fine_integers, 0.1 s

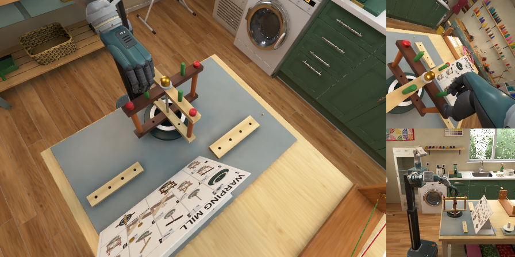R 485 -19 304, 14 -15 -98, 82 58 3, 26, tips 15 25 124, 21 63 124, 4 69 125, -12 69 122, -28 71 109. Base. Camera 833 -50 726, -35 24 -91, 40 91 9
48471,-1865,30362,13560,26149,-1053,2584,1470,2522,12419,2064,6338,12357,358,6875,12546,-1240,6894,12169,-2792,7140,10949,0,0,0

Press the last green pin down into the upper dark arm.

48311,-2174,29167,13622,26254,-1337,2982,1483,2508,12419,2064,7038,12557,360,6968,12573,-1243,6965,12174,-2785,7123,10948,-7,-1,1
